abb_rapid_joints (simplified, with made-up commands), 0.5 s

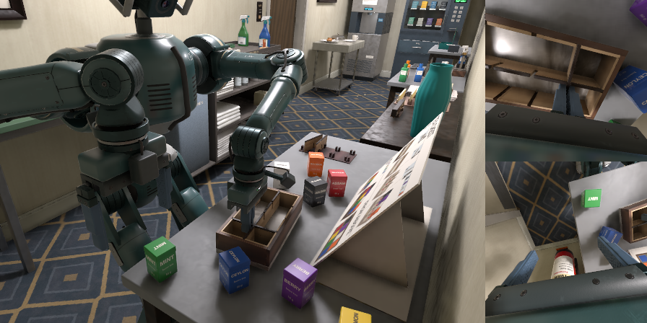R joints 125 76 -111 113 -78 99 -144, 382 -367 220, 1 0 -100, 0 100 0, 110. L joints 96 -5 -111 81 -80 70 90, 412 -95 49, 1 0 -100, 13 -99 0, 3. Torso joints 355. Base. Camera 732 -622 516, -48 76 -44, 84 55 2
T_ROB_R: MoveAbsJ [124.7,76.2,-110.6,112.8,-77.8,98.7,-143.9], v10, fine, tool0;
T_ROB_R: g_MoveTo 110.0;
T_ROB_L: MoveAbsJ [96.4,-5.1,-111.0,80.6,-80.0,70.0,90.2], v10, fine, tool0;
T_ROB_L: g_MoveTo 3.2;
Set_torso [354.6];
Set_base [0.0,0.0,0.0];

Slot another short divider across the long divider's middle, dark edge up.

T_ROB_L: MoveAbsJ [96.6,-5.0,-110.6,80.6,-79.6,70.5,89.9], v10, fine, tool0;
T_ROB_L: g_MoveTo 15.2;
Set_base [-0.2,0.0,0.0];
